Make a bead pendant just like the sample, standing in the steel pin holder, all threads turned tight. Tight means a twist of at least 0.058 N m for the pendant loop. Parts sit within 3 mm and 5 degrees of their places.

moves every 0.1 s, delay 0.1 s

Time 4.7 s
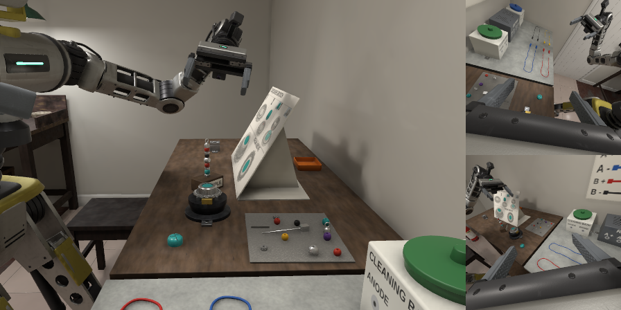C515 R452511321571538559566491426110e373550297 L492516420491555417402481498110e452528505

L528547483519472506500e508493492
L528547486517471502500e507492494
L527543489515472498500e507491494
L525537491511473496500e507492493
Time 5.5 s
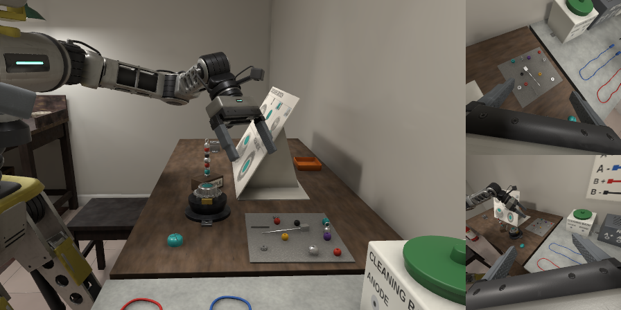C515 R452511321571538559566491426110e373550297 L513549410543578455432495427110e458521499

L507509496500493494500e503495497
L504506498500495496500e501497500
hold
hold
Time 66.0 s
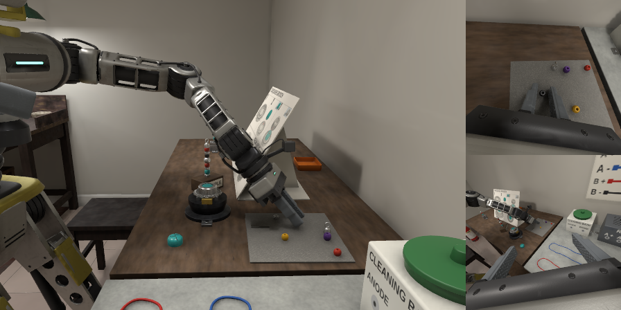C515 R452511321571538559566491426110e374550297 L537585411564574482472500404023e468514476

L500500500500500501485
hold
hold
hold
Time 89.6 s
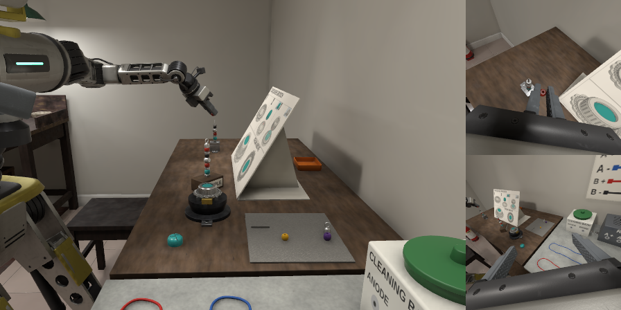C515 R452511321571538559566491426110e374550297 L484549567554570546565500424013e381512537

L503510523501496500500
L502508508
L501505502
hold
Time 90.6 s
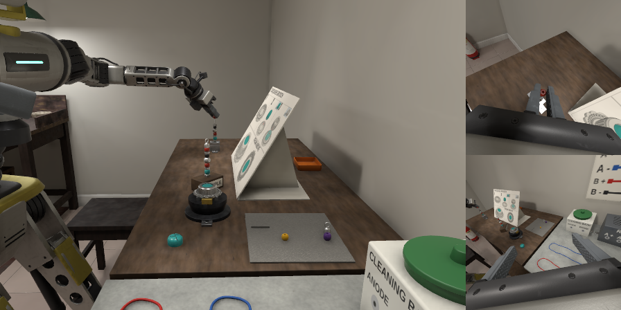C515 R452511321571538559566491426110e374550298 L484554577552570549569500427013e385511538

L500506500
L500508500
L500510500
L500508500
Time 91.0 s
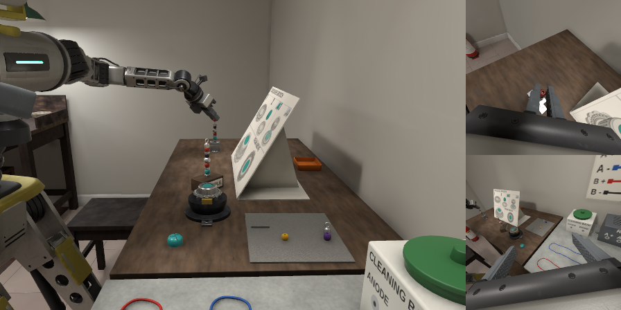C515 R452511321571538559566491426110e374550298 L484557576552570549569500427013e385511538

L500505500500500500511
hold
hold
hold
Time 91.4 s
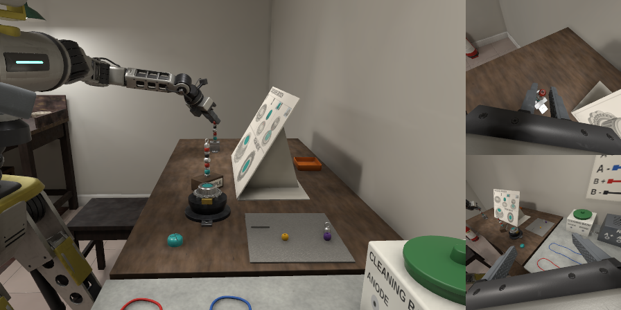C515 R452511321571538559566491426110e374550298 L485559576552570549569500427024e385511538

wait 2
L499486498
L498473492500501500496
L495472471500506499500e486507497
L492480450501510499500e479510495
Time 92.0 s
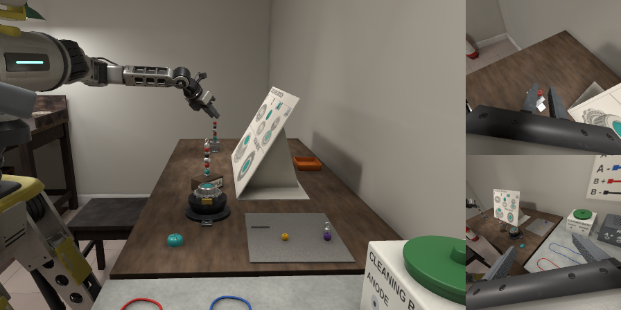C515 R452511321571538559566491426110e374550298 L484552574553570548568500426020e384511538

L494486438501513499500e481507495
L500491433501515499500e489505496
L506494432500515499500
L509494432500515499500
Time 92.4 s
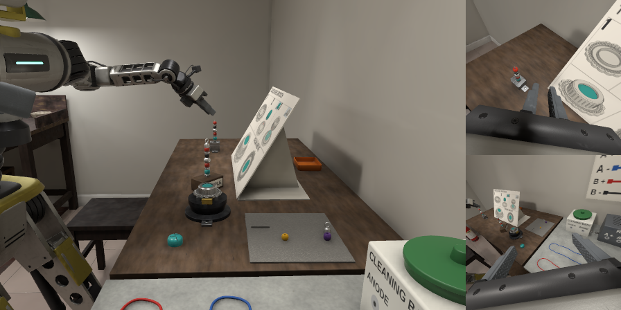C515 R452511321571538559566491426110e374550297 L482546547563568538552500414020e377515536

L512495431500516499500
L513496431500516498500e522493505
L515497432500516498500e528493506
L517496433500516499500e539489505
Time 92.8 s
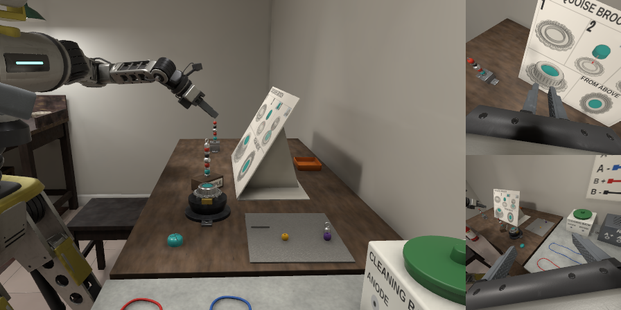C515 R452511321571538559566491426110e374550298 L487544518571566523531500405020e382512537

L519497433500517499500
L520499433500517498500
L521500434500516498500
L522500435500516498500
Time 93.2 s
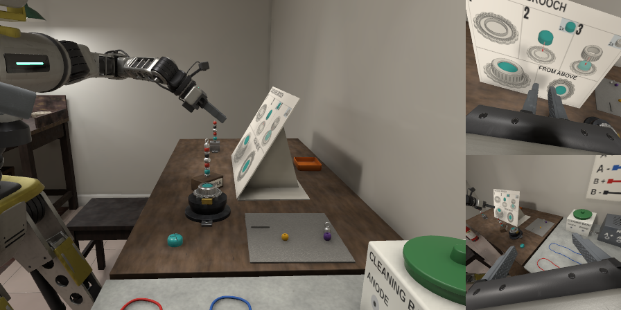C515 R452511321571538559566491426110e374550297 L495543489576565506507500400020e401505539

L523501435499516498500
L524503436499516499500e558481476
L525505437500516499500e555482472
L527506438500516498500e551488468
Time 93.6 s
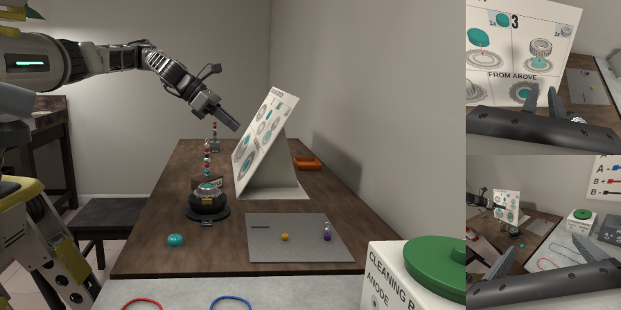C515 R452511321571538559566491426110e374550297 L505544461577563487484500401020e427496532

L528509439499516498500e546495466
L529510440499516498500e542499464
L531513442499516498500e539503460
L533516444499515498500e535506459
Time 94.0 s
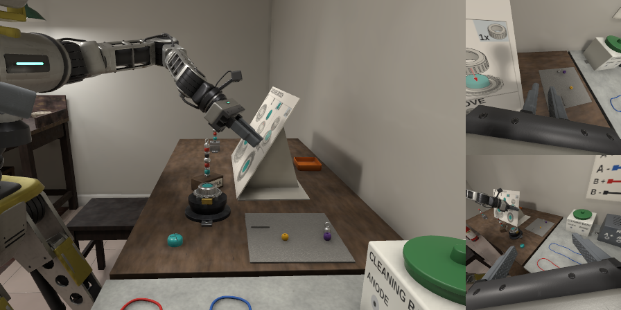C515 R452511321571538559566491426110e374550297 L517548434573561469461500408020e448493516

L534521448499515499500e531509457
L536526452499514499500e527515457
L538533459499512498500e524519454
L539538468499511498500
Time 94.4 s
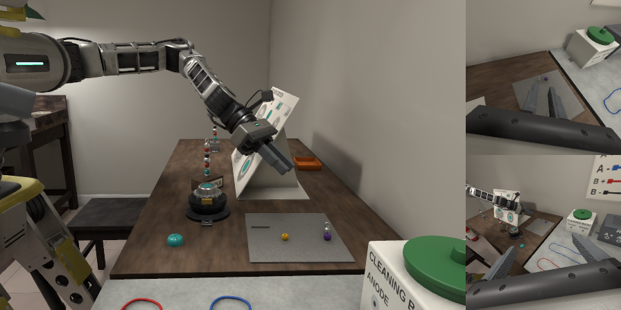C515 R452511321571538559566491426110e374550297 L532558411565560453442499418020e462497497

L536542481500508499500
L532540491500505499500
L523530498
L515518501500501499500
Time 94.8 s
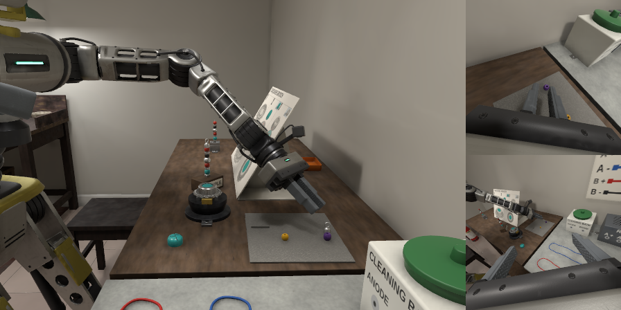C515 R452511321571538559566491426110e374550297 L546576403560559446434499425020e468505477

L509509503
L504504503
L502501502
hold
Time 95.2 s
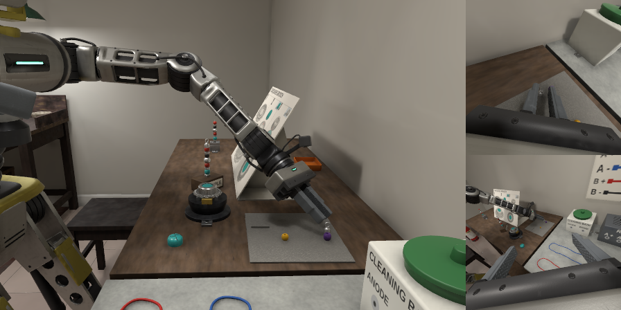C515 R452511321571538559566491426110e374550297 L548580403560559446433500426020e469508471

L501500501
hold
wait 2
L503506498
L506511497
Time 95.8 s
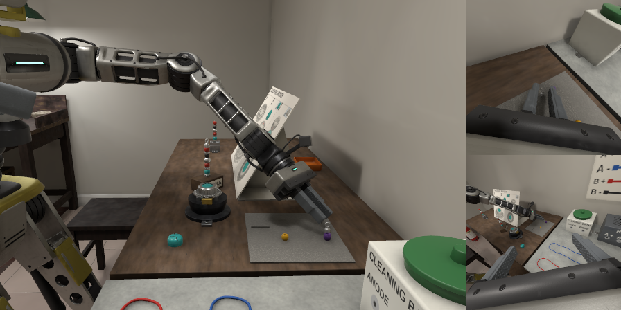C515 R452511321571538559566491426110e374550297 L549580403561559446433500425020e469508471

L505512496
L503509499
L501507500
L500504500
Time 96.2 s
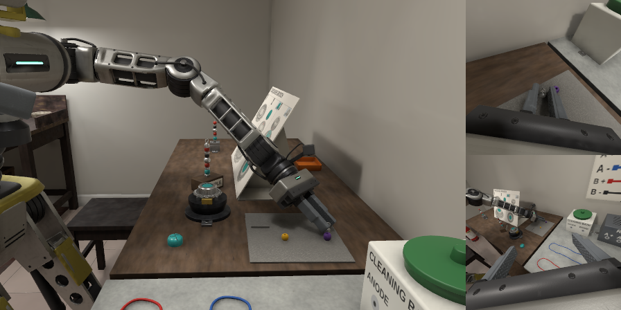C515 R452511321571538559566491426110e374550297 L551584402560559446433500425020e469511466

hold
L500500500499500500490
hold
hold
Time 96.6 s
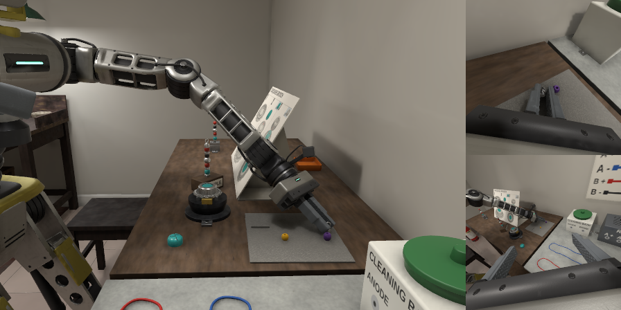C515 R452511321571538559566491426110e374550297 L551585402560558446433499425013e469512466

hold
L500498500500500500496
L498486500
L494472501
L482463505501497500500e497481539
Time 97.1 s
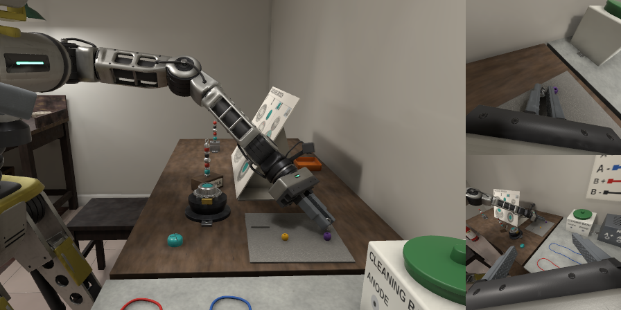C515 R452511321571538559566491426110e374550297 L550581402561558446434499425013e469510467

L469458508500496500500e493485551
L464456518499493500500
L461461529500491500500
L461467539500488500500
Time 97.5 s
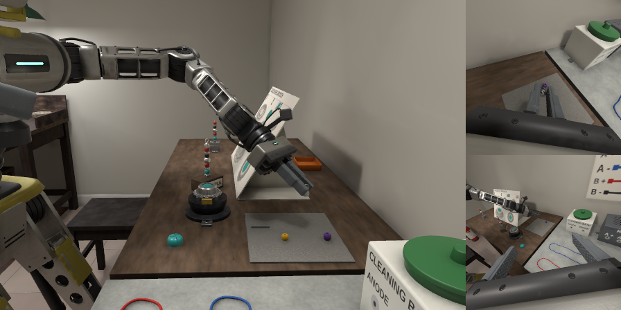C515 R452511321571538559566491426110e374550297 L537563408565558451440500420013e466503487

L463473547500486500500e474490548
L465479553500486500500e470489546
L467483556500485501500e466494544
L469486558500484501500e463497541
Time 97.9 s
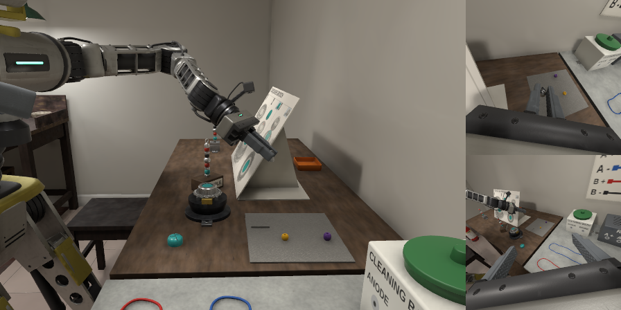C515 R452511321571538559566491426110e374550298 L521552429574558465457500410013e455499509

L470489560500484501500e459498538
L472490562500484500500e454499537
L472493563500484501500
L474495564500484501500
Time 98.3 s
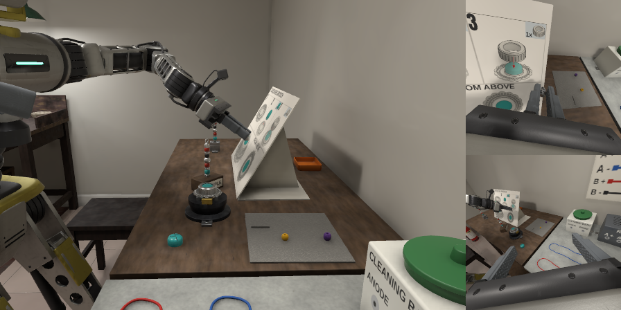C515 R452511321571538559566491426110e374550297 L509546455580557483479500402013e437498526

L475496565500484501500
L476497566500484501500
L477497566500484501500
L478499566500484501500
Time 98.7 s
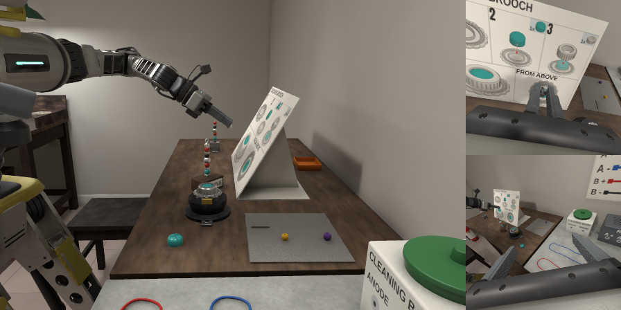C515 R452511321571538559566491426110e374550297 L498543482582558501502499400013e412502537

L479500566500483500500e445514501
L480501567501484500500
L482501567500484500500
L483502568500484501500
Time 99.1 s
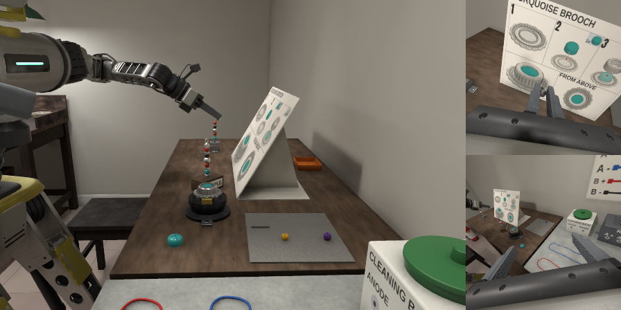C515 R452511321571538559566491426110e374550297 L489543511579558521526500403013e387508538

L485503567500484500500e471506493
L487504567500484500500e480506494
L489505568500484500500e488504496
L493507568501485500500e497500499
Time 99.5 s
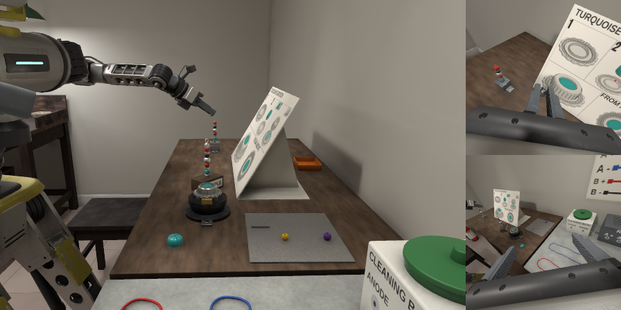C515 R452511321571538559566491426110e374550297 L483545540572558538548499412013e374510536

L496508567501485500500e504501501
L502509562500487500500
L507511555500489500500
L507512538501492500500
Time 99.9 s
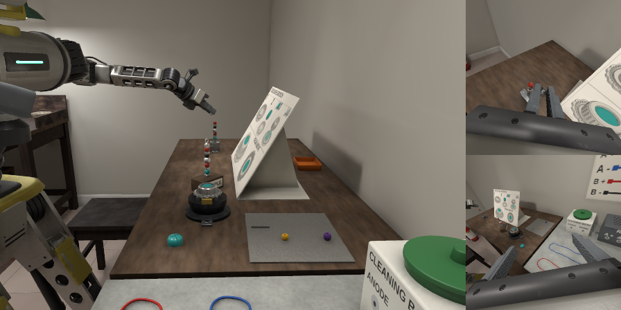C515 R452511321571538559566491426110e374550298 L483548568562558552565499424013e375510536

L504511520501496500500
L502508507
L501506501
L501502499500500500500
